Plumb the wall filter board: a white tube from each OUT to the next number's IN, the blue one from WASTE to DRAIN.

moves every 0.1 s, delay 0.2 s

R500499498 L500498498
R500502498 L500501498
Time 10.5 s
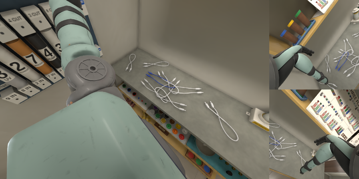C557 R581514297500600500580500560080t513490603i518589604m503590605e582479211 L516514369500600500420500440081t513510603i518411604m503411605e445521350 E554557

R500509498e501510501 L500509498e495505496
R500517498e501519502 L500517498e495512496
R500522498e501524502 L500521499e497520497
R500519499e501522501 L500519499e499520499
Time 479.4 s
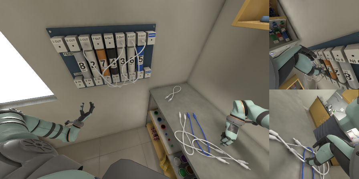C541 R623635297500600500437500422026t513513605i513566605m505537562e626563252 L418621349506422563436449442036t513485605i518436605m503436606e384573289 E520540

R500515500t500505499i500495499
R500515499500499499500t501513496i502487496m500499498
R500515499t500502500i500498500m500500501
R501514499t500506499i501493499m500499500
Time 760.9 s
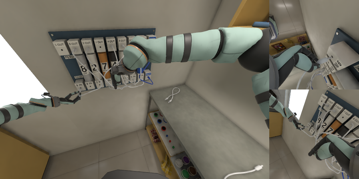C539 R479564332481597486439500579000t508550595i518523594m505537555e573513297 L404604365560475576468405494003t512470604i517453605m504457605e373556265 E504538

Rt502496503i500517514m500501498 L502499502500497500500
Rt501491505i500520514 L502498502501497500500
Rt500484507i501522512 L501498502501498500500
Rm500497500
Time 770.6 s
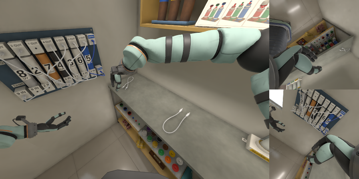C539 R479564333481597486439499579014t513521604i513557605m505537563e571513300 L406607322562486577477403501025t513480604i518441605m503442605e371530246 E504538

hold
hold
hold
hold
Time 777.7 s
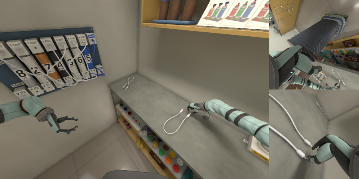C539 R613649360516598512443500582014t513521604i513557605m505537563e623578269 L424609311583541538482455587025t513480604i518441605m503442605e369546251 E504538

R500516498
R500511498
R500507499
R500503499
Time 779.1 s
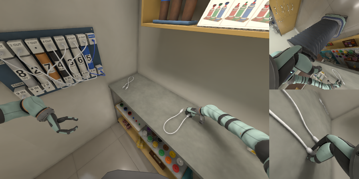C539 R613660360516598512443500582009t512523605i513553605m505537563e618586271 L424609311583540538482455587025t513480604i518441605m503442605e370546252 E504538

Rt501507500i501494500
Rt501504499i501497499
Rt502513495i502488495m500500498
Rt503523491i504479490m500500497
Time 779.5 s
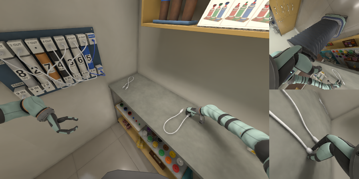C539 R613659360516598512442500582005t512526606i513550606m505537563e617586271 L424609311583540538482455587025t513480604i518441605m503442605e370546252 E504538

Rt503527488i505473486
Rt503525489m500500497
hold
Rm500500497
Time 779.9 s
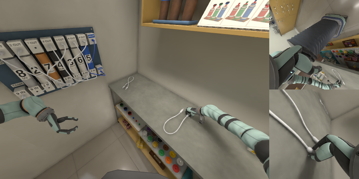C539 R613660360516598512442499582000t512530604i513549605m505537560e617587271 L424609311583540538482455587025t513480604i518441605m503442605e370546251 E504538

hold
R501500498
R501494498m500500498
R501484498
R500468499t502517493i503480491m500500498
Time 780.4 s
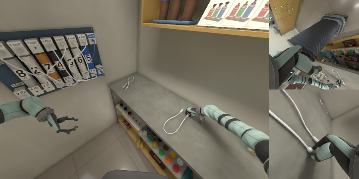C539 R613659360516598512442500582000t512530604i514549605m505537557e617586271 L424609311583541538482455587025t513480604i518441605m503442605e370546251 E504538

R500455499t502514495i503483493m500500498
R499451498t502516494i503480492m500500498e516469494
R498450498t503519492i502478489m500500498e514469495
R495451497t503520491i500481490e511471495
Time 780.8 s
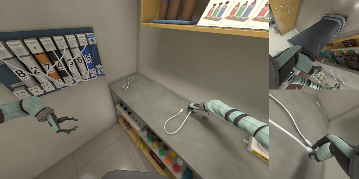C539 R613644360517598512442500582000t512530604i518548606m505537554e623579268 L424609311583541538482455587025t513480604i518441605m503442605e369546251 E504538

R491452495500501501500t505520490i503483490
R486453492500502501500
R480455489500502501500
R475455486500503501500
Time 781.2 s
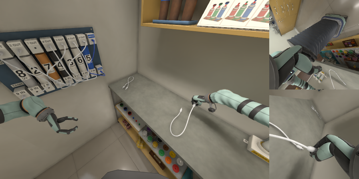C539 R610624358516598512444499583000t510536602i515540602m505537553e628565265 L424609311583541538482455587025t513480604i518441605m503442605e369546251 E504538

R470456484499504501500
R468458483499504501500
R467458483499504501500
R466458483499504501500
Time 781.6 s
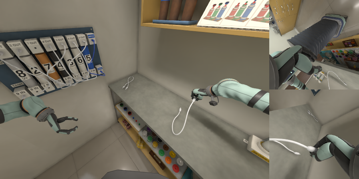C539 R598605352516598511448499585000t510536602i515540602m505538553e631553262 L424609311583541538482455587025t513480604i518441605m503442605e369546251 E504538

R467458483499503501500
R469460484499503501500
R472462485500503501500
R477464488500503501500t507520491
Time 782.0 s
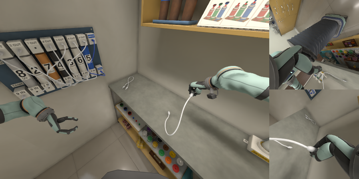C539 R584587345517598509453500588000t510536602i515540602m505538553e632545261 L424609311583541538482455587025t513480604i518441605m503442605e369546251 E504538

R483465490
R488464493499501500500i503483491
R492464495t507520490
R497464497
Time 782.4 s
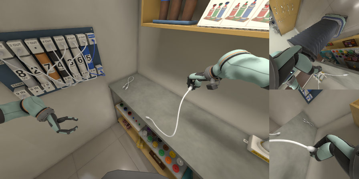C539 R575571340516598509456499590000t509536602i515540603m505538553e630538263 L424609311583541538482455587025t513480604i518441605m503442605e369546251 E504538

R499464498500500501500i504482490
R500466498i504481489
R501467499
R501467499t508521490
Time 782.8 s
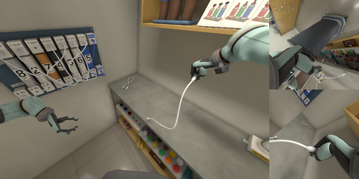C539 R573556339516598508457500590000t509536602i515541603m505537553e627532265 L424609311583541538482455587025t513480604i518441605m503442605e369546251 E504538

R500470499
R500482499
R501493499
Ri504482490
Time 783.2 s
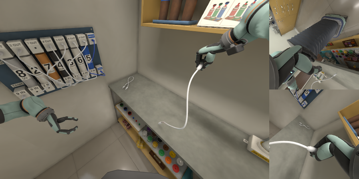C539 R573543339516598508457500590000t509536602i515540603m505537553e625527267 L424609311583541538482455587025t513480604i518441605m503442605e369546251 E504538

hold
hold
hold
R501500498
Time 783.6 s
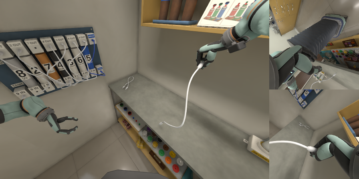C539 R573542340516598508457500590000t509536602i515541603m505537553e624527267 L424609311583541538482455587025t513480604i518441605m503442605e369546251 E504538

hold
hold
hold
hold
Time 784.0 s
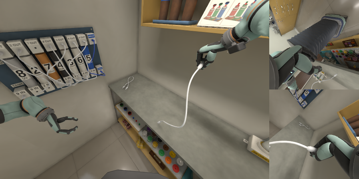C539 R573542339516598508457500590000t509536602i515541603m505537553e625527267 L424609311583541538482455587025t513480604i518441605m503442605e369546251 E504538

hold
hold
hold
hold
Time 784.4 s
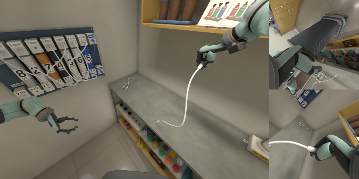C539 R573542339516598508457500590000t509536602i515541603m505537553e625527267 L424609311583541538482455587025t513480604i518441605m503442605e369546251 E504538

hold
hold
hold
hold
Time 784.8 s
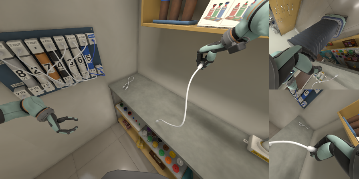C539 R573542339516598508457500590000t509536602i515541603m505537553e625527267 L424609311583541538482455587025t513480604i518441605m503442605e369546251 E504538

hold
hold
hold
hold
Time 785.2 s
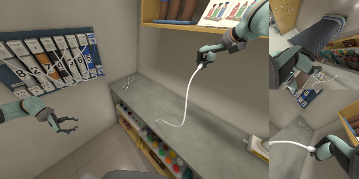C539 R573542339516598508457500590000t509536602i515541603m505537553e625527267 L424609311583541538482455587025t513480604i518441605m503442605e369546251 E504538

hold
hold
hold
hold
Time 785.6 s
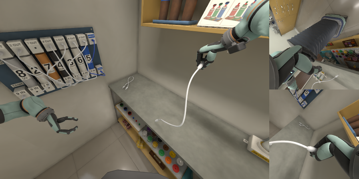C539 R573542339516598508457500590000t509536602i515541603m505537553e625527267 L424609311583541538482455587025t513480604i518441605m503442605e369546251 E504538

hold
hold
hold
hold
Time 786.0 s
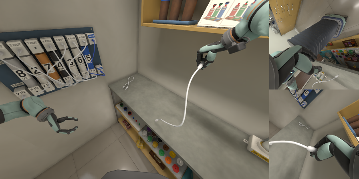C539 R573542339516598508457500590000t509536602i515541603m505537553e625527267 L424609311583541538482455587025t513480604i518441605m503442605e369546251 E504538

hold
L523503502500499501500
L546507505499498502500
L553507507498497503500
L554507507499497503500
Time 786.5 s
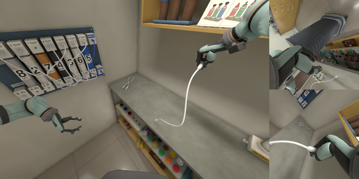C539 R573542339516598508457500590000t509536602i515541603m505537553e625527267 L431610312582542539481455587025t513480604i518441605m503442605e370548252 E504538

L554508506499497503500
L553508506499497503500
L553508506499497503500
L553508506499497503500
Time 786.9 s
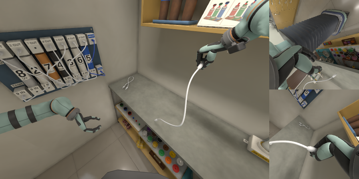C539 R573542339516598508457500590000t509536602i515541603m505537553e625527266 L454615316579546541480457588025t513480604i518441605m503442605e372561262 E504538

L553507506499497503500
L553507506498497503500
Rt509521489 L553508506498497503500
L553508506499497503500
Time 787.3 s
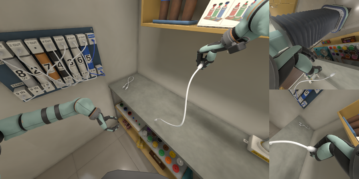C539 R573542339516598508457500590000t509536602i515541603m505537553e625527266 L478619319575551543478457588025t513480604i518441605m503442605e382573277 E504538

L553508506499497503500
L553508506499497503500
L552508506499497503500
L552508506499497503500
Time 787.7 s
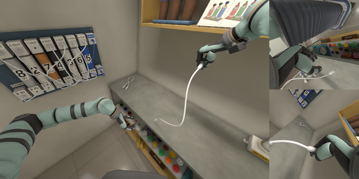C539 R573543339516598508457500590000t510536602i515541603m505537553e624527266 L501623323571555545477459588025t513480604i518441605m503442605e399581292 E504538

L553509507499497503500
L551511508499497503500
L540514511
L527517513500499501500
